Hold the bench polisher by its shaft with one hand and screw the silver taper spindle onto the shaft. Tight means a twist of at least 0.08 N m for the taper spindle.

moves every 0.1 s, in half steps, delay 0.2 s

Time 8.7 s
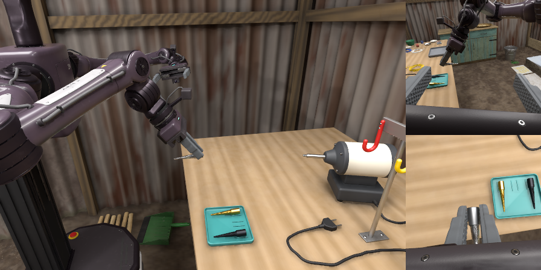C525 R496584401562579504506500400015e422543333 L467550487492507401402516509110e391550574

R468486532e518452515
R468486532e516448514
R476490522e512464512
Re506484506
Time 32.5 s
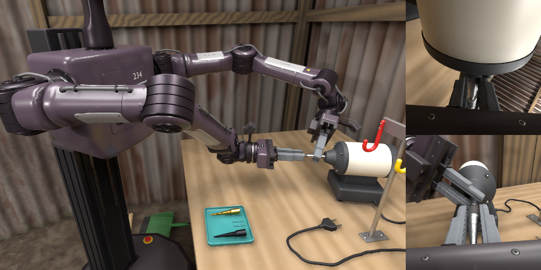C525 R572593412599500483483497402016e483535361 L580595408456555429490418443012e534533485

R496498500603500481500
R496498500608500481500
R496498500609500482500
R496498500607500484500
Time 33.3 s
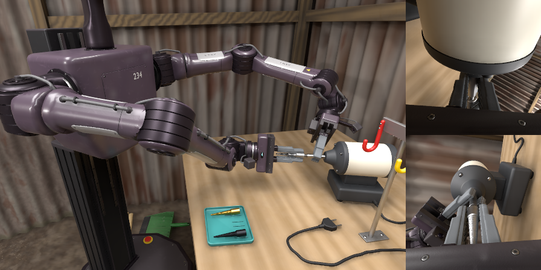C525 R572593411598500483498599489016e481545356 L580595408456555429490418443012e534533486

R496498500606500482500
R496498500608500481500
R496498500608500481500e477568497
R496498500606498482500
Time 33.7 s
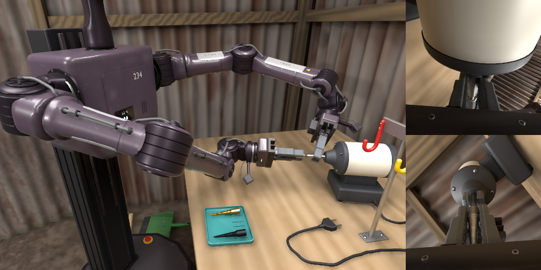C525 R572593411598500482512575565016e480555355 L580595408456555429490418443012e534533486

R496496500606498482500e472570501
R496496500608500481500
R496496500608500481500e467566511
R496496500606500482500
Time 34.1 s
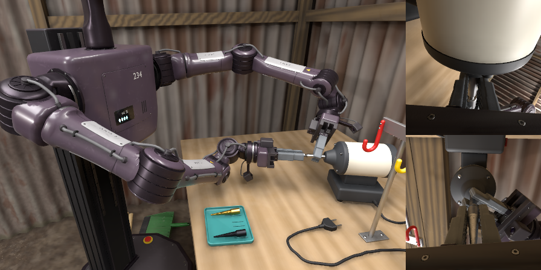C525 R572593412599500483517502599016e475570354 L580595408456555429490418443012e534533486

R496496500606500482500e466556514
R496496500608500481500
R496496500608500481500e466546521
R497496499608500481500
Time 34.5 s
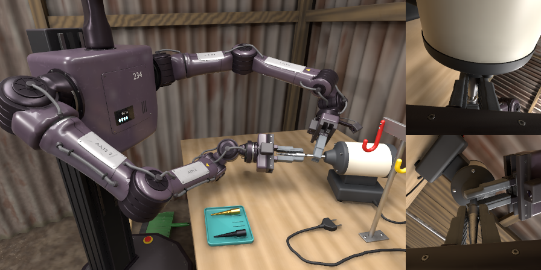C525 R572593412598500483512427568016e467583357 L580595408456555429490418443012e534533486

R496498500608500481500e466540528
R496498500607500479500
R496498500606500482500e466534533
R496498500606500482500
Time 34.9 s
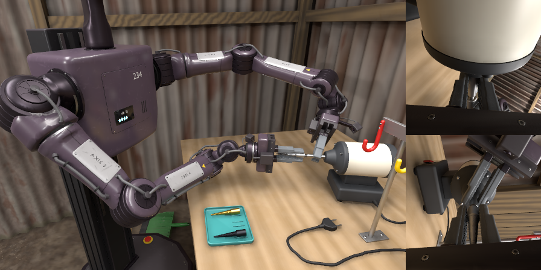C525 R572593412599500483499400492016e459593362 L580595408456555429490418443012e534533485

R497498499608500481500e478520525
R497498499600500483510e493506511
R497498499562500490507
R497498499521500496500
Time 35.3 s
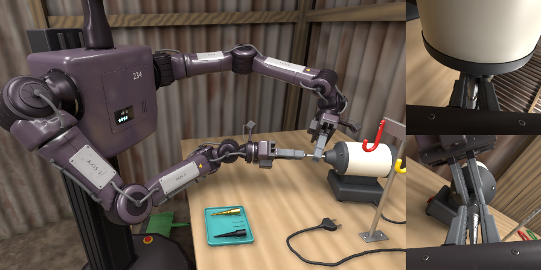C525 R572593412599500483487438423016e452600369 L580595408456555429490418443012e534533485

hold
hold
hold
hold
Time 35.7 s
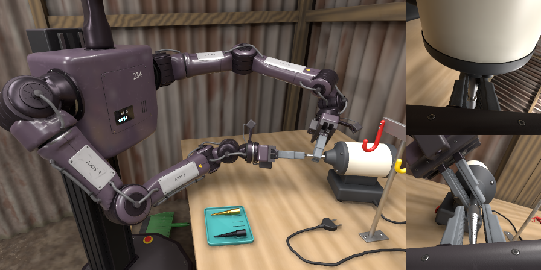C525 R572593411599500483485453413023e451600369 L580595408456555429490418443012e534533485

hold
R494496499455500507500e509494495
R494496499411500515500
R496498500394500518500
R497498499392500519500e536466471
R497498499392500519500
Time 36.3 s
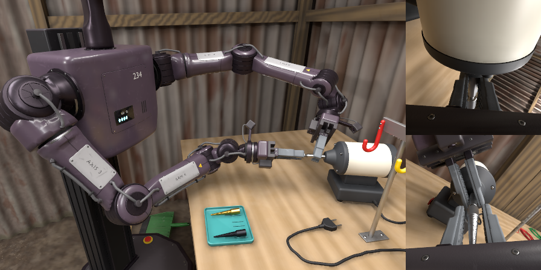C525 R572593412598500483488427433023e453599367 L580595408456555429490418443012e534533485

R497498499391500518500e539460472
R497498499392500519500
R498496497392500519500e536454478
R497498499394500518500
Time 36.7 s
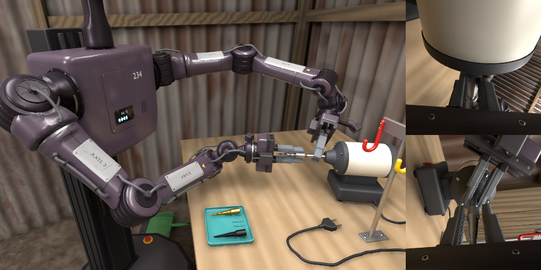C525 R572593412599500483501400509023e461591361 L580595408456555429490418443012e534533485

R497498499394500518500e534448484
R497498499392500519500
R497496499392500519500e533442489
R496498500394500518500
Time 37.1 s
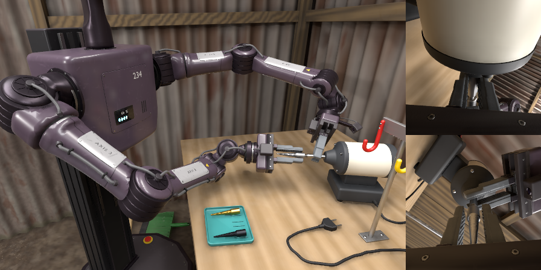C525 R572594412599500483513440579023e468581356 L580595408456555429490418443012e534533485

R497498499394500518500e530436496
R497498499394500518500
R497496499394500518500
R496498500392502519500
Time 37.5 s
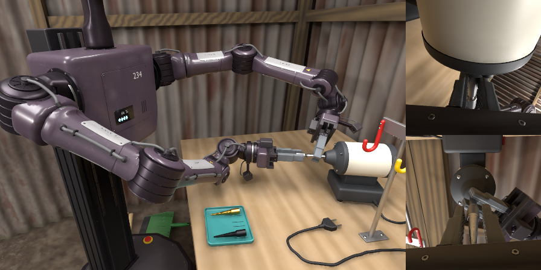C525 R572594412599500483517519597023e476567354 L580595408456555429490418443012e534533485

R496498500392502519500e518442506
R497498499395500520500
R497496499395500520500
R496498500395500520500
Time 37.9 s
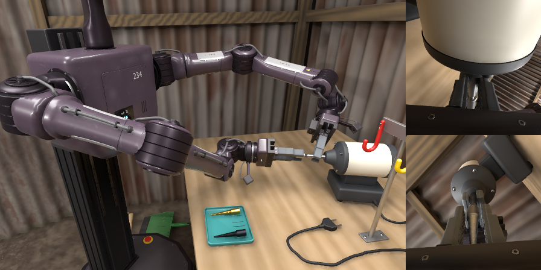C525 R572593412598500483509586551023e480553355 L580595408456555429490418443012e534533486

R496498500394500518500
R497498499394500518500
R499498498394500518500
R497500499395500520500
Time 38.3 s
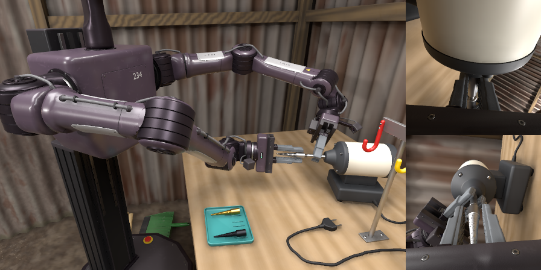C525 R571593412599500483496596472023e482543356 L580595408456555429490418443012e534533486

R497498499395500520500
R497498499394500518500
R496498498400502517500
R496498498438502510500
